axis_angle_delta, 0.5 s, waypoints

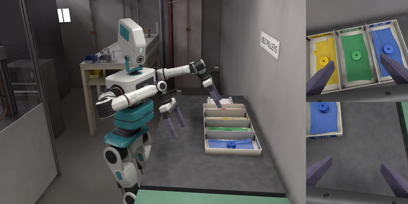R 481 -203 165, 38 6 -92, 16 -99 0, 128. L 577 147 218, 45 16 -88, 35 -94 1, 120. Base. Camera 1093 -1391 844, -51 78 -36, 85 53 -5

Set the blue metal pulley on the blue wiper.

right position: 0.1 0.0 0.1; rotation: 0.33 -0.18 0.93 0.3
left position: -2.2 2.9 2.2; rotation: -0.11 0.71 0.69 3.8; gripper: 12.8
base: 0.0 0.0 0.0
